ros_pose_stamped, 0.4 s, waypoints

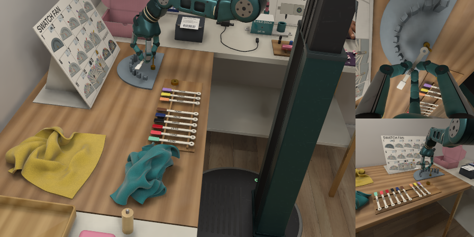R 427 -102 79, 0 0 -100, -99 16 0, 11, tips 0 -15 153, 11 6 151, -11 7 151. Base. Camera 196 1151 766, 6 -80 -60, -99 -13 7
pose: {position: {x: 0.4268, y: -0.1018, z: 0.0786}, orientation: {x: 0.648, y: -0.762, z: 0.000, w: 0.001}}
gripper: {position: 0.0109}
thumb: {thumb_x: 0.0000, thumb_y: -0.0151, thumb_z: 0.1530}
index: {index_x: 0.0112, index_y: 0.0065, index_z: 0.1513}
middle: {middle_x: -0.0114, middle_y: 0.0066, middle_z: 0.1514}
base: {forward: 0.0000, left: 0.0000, turn_left: 0.000}

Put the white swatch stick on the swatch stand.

pose: {position: {x: 0.4116, y: -0.1051, z: 0.0751}, orientation: {x: 0.648, y: -0.762, z: 0.000, w: 0.001}}
gripper: {position: 0.0000}
thumb: {thumb_x: 0.0000, thumb_y: -0.0091, thumb_z: 0.1505}
index: {index_x: 0.0081, index_y: 0.0042, index_z: 0.1499}
middle: {middle_x: -0.0076, middle_y: 0.0047, middle_z: 0.1495}
